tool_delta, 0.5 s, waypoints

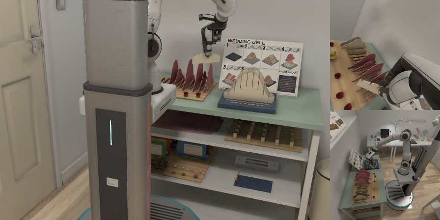R 220 379 1857, -3 99 10, -23 -10 97, 0, tips 21 57 176, 23 74 179, 9 64 89, -14 61 79, -31 60 72. Base. Camera 1372, 1 35 94, 100 -2 0

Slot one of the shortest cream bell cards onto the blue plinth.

R424384483501494540500t501511496i502489496m500500500r500500500l501499501 B500500500
